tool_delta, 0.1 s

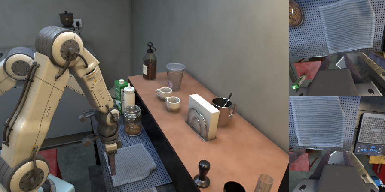R -125 677 666, 0 100 0, 31 0 -95, 43. L -168 677 799, 0 100 0, 30 0 -95, 45. Camera 1619, 0 48 88, 100 0 0

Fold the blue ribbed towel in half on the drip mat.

R499497522500500498500 L497496521500500497500
